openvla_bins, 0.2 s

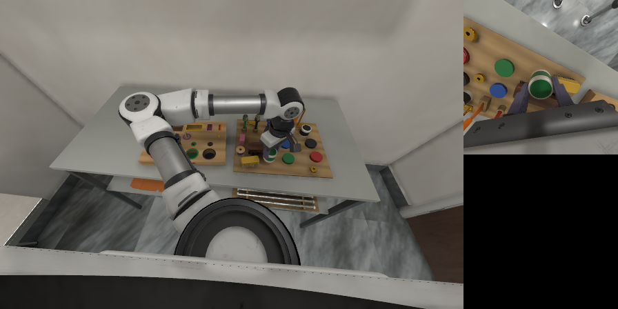R 152 -8 594, 1 56 83, -82 48 -32, 45. Base. Head 4 56. Camera 597, 0 -56 -83

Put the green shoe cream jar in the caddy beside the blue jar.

107 113 119 128 130 130 95 128 128 128 128 128
